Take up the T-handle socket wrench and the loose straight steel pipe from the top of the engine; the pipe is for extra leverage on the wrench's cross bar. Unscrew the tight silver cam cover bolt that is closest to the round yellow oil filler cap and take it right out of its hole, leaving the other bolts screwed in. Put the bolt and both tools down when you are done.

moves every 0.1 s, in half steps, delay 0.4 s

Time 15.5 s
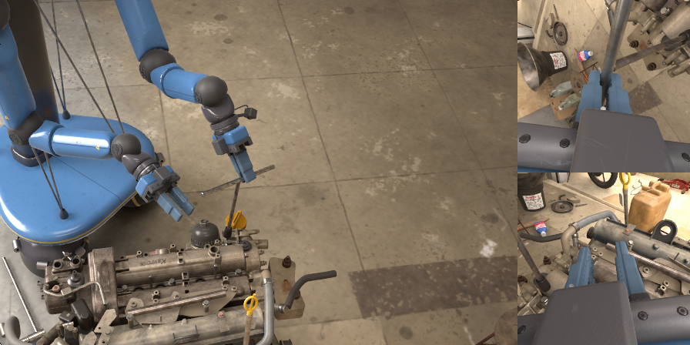C549 R482848516570527434439474425028e372854590 L523833536539572443457569558010e461825629

R500526458501472523500 L512520501496524505500
R509532460499470522500 L504522501498518503500
R513534462498470523500 L500520500498512503500
R514534463498470523500 L497514500498508503500
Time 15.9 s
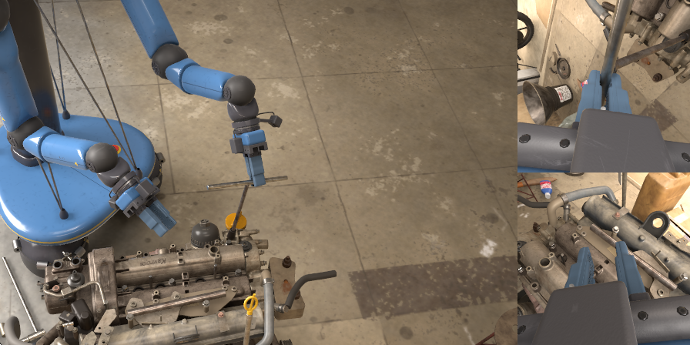C549 R475850506573546449460468414028e377853583 L528837535521571433470570565010e468823632

R515536462499470522500 L499506502499504502500
R514536461499472522500
R513534462498472520500
R510532463498472520500
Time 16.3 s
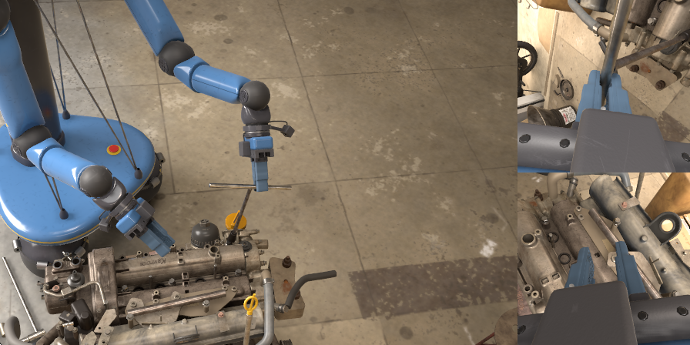C549 R477858496573559466487462408028e384849571 L530842535511571430476570567010e471822633

R508526469500476517500
R506518477499484512500
R504510488500490507500
hold
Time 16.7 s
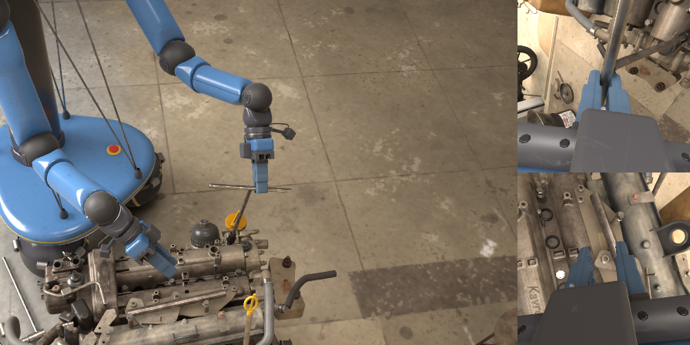C549 R480866488569570481514461409028e392841558 L530843535510571430477570567010e471822633

hold
hold
hold
hold
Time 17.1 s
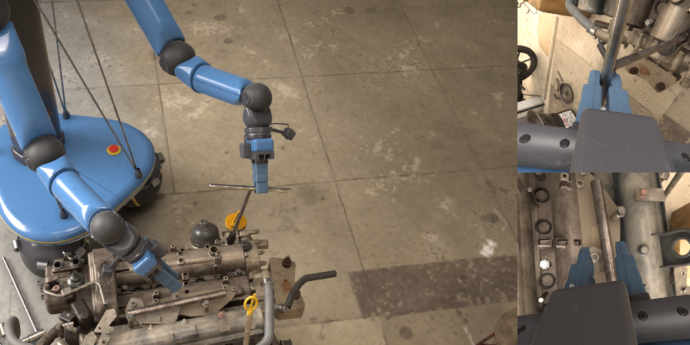C549 R481870483565575489528463411028e395837552 L530843535510571430477570567010e471822633

hold
R499498502 L499494502
hold
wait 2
L499500502499502502500
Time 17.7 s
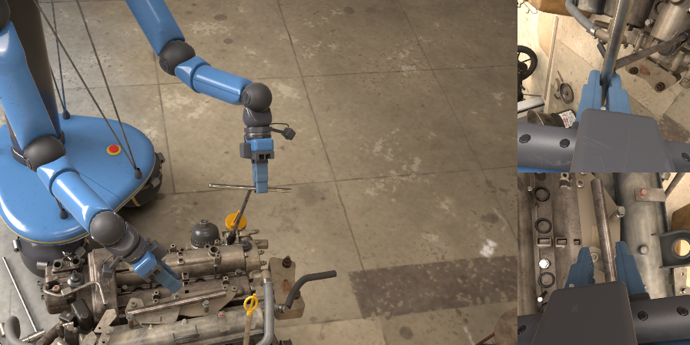C549 R481870483565575489527463411028e395837553 L530843536510571430477570567010e471822633

L499504502
L502506501
L499504502
hold
L497498500
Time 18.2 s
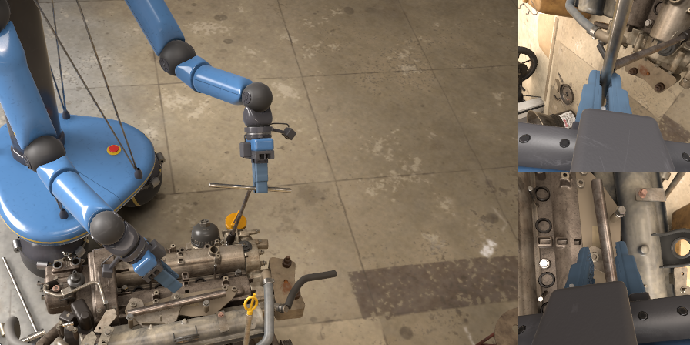C549 R481870484565575489527463411028e395837553 L530843536509570430477570567010e471822633

L496498499
L496498499
L494498501
L493498500
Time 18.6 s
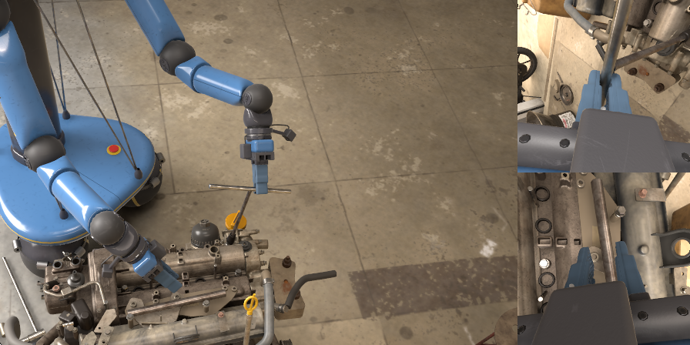C549 R481870484565575489527463411028e395837553 L530844536509570430477570567010e471822634

L493500500
L493498500
L488498499500502500500
L484496498502502497500
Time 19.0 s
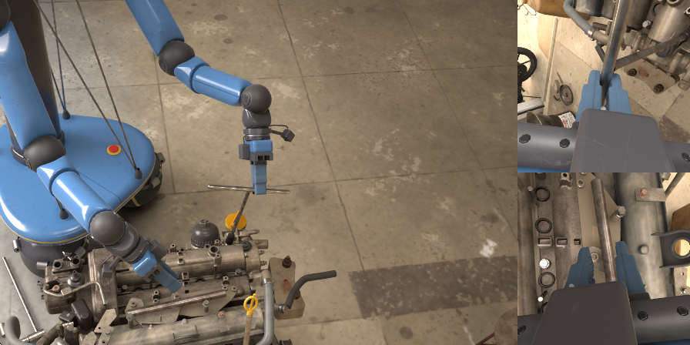C549 R481870484565575489527463411028e395837553 L529845535509571430477570567010e470823634

L477494498503500492500
L471492496503500490500
L474492496501500488500
L476494495501500488500
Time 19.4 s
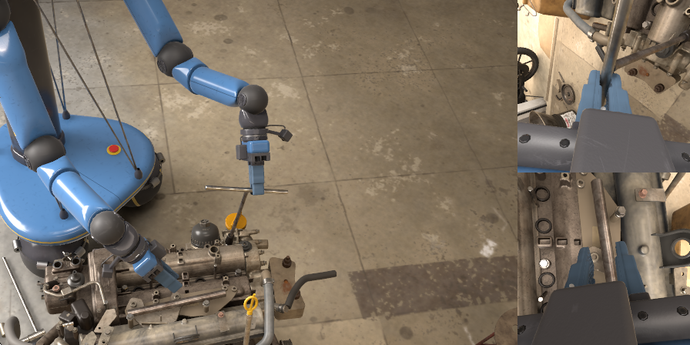C549 R481870484565575489527463411028e395837553 L527845535511571430480570568010e469824634

L482494497501500491500
L486494499501500491500
L493496500
hold
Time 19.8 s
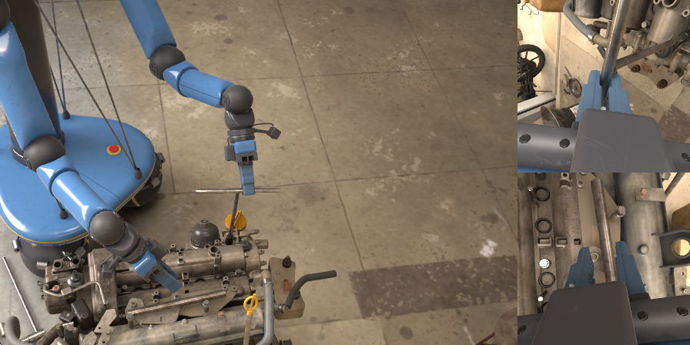C549 R481869484565575489527463411028e395837553 L521844534519571432487571570010e463828634

hold
hold
R506506499
R514516498 L499498502
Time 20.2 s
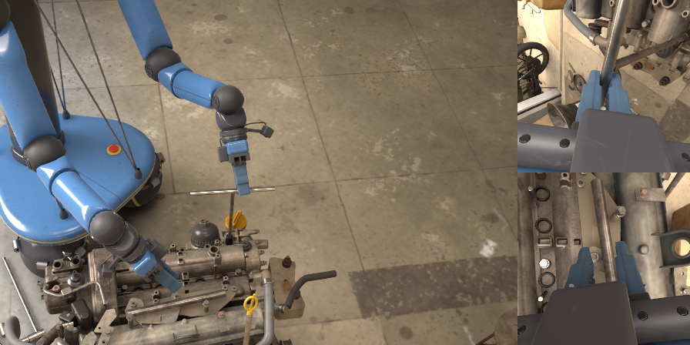C549 R481869484565575489527463411028e395837553 L519843534522570432490571570010e461829634

R525530493 L499500502
R530538492
R530536492 L500500500
R526532494 L500500500
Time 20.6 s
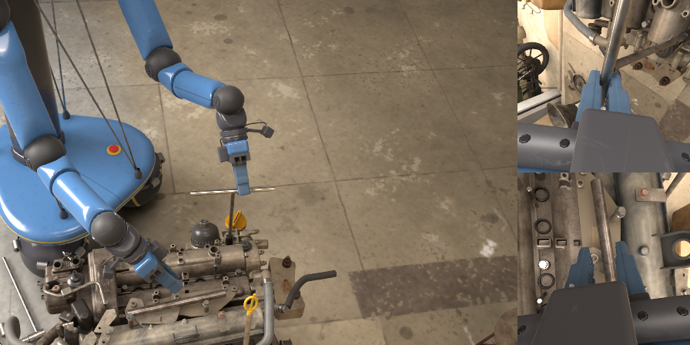C549 R483871483565575489527463411028e396837552 L519844534522570432490571570010e461829634

R522524496
R520520497 L499498502
R514514498
R508510499
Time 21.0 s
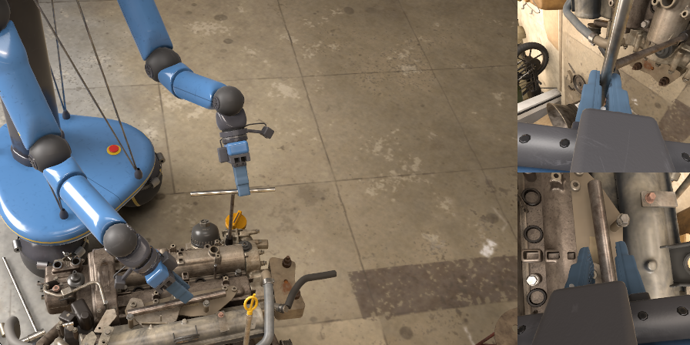C549 R490880481565575489527463411028e400833549 L519844534522570432490571570010e461829634

hold
hold
hold
R500502500498500499472
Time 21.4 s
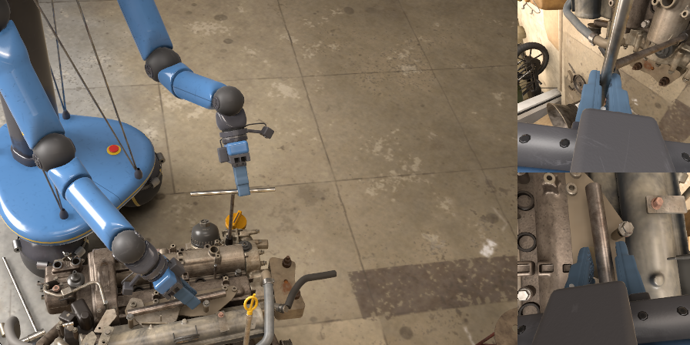C549 R493883481565575489527463411028e403830548 L519844534522570432490571570010e461829634

hold
hold
hold
hold
R500500500
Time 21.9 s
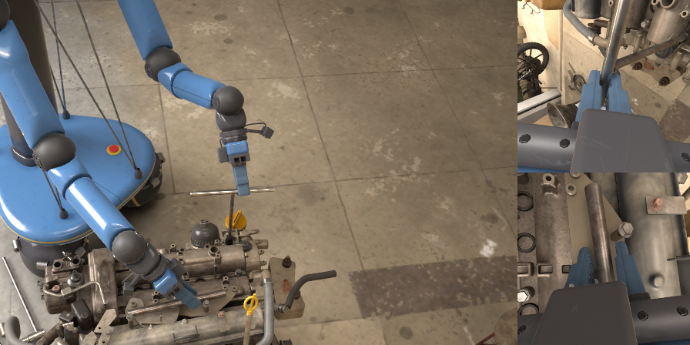C549 R493883481565575489527463411028e403830548 L519844534522570432490571570010e461829634

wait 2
R500490500
R499480502
R498462503499502502500
R493446510496502502500
R483436527488504503500
